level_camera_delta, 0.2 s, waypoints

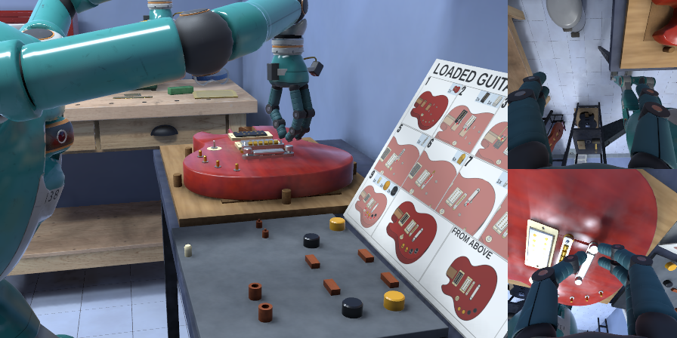R 65 257 1102, 2 100 -5, 62 -5 -78, 15, tips 0 -17 145, 12 16 146, -12 16 146. L -224 183 1459, 0 100 0, 13 0 -99, 126, tips 0 75 145, 12 -74 147, -12 -74 147. Base. Camera 1209, 0 29 96, 100 0 0

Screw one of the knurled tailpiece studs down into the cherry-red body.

R500485500500500500501t500501500i500500500m500500500 L500500500 B500500500
